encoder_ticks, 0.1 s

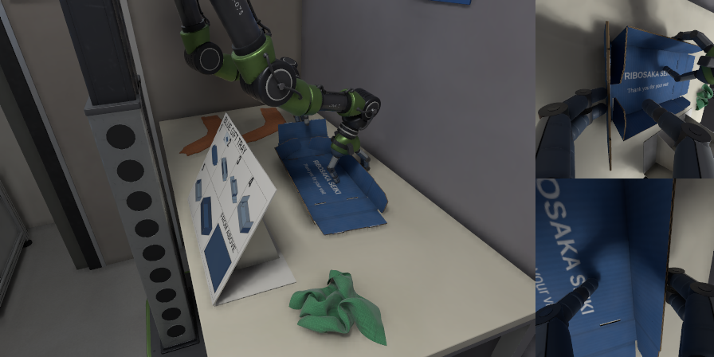R joints -15 18 56 9 -100 19, 517 -100 29, 22 -2 -97, 97 -8 22, 69, tips 0 -44 146, 12 43 147, -12 42 146. L joints 16 4 75 70 -104 67, 462 146 120, 6 -56 -83, -14 -82 55, 45, tips 0 31 145, 12 -30 146, -12 -31 146. Torso joints 795. Base. Camera -3 -937 625, 24 81 -53, 95 -30 -4
1881,2251,2690,2148,912,2265,69,0,-44,146,12,43,147,-12,42,146,2230,2092,2907,2845,860,2806,45,0,31,145,12,-30,146,-12,-31,146,795,0,0,2048

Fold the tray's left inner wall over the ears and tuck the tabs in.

1879,2245,2687,2145,934,2266,75,0,-49,146,12,43,147,-12,43,146,2186,2076,2949,2848,890,2859,43,0,31,145,12,-27,146,-12,-30,146,795,0,0,2048
